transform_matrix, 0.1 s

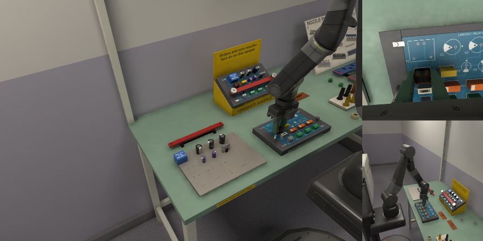R 401 24 37, 0 0 -100, -1 -100 0, 26. Base. Camera -99 684 693, 72 -33 -61, -48 -88 -8
matrix: 1.000 -0.010 -0.002 0.401 -0.010 -1.000 0.000 0.024 -0.002 0.000 -1.000 0.037; gripper: 0.026
base: 0.000 0.000 0.000

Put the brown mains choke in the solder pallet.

matrix: 1.000 -0.011 0.000 0.401 -0.011 -1.000 0.000 0.024 0.000 0.000 -1.000 0.037; gripper: 0.041
